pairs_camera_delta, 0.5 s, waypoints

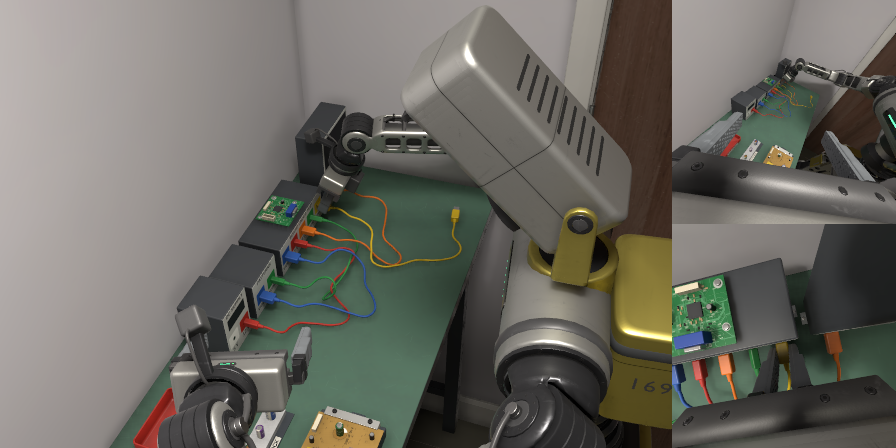R -21 -42 1603, -30 61 73, 36 -64 68, 15. L -94 133 876, 11 -28 95, 99 -6 -13, 110. Base. Camera 1071, -6 -75 -66

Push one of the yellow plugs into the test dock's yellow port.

R: position x=-2 y=+1 z=+2 rotation rx=-0.1 ry=+0.3 rz=-0.2 grip=-15 | L: position x=-2 y=+0 z=+2 rotation rx=-0.1 ry=+0.1 rz=-0.1 | base forward=+0 left=+0 turn_left=+0.1
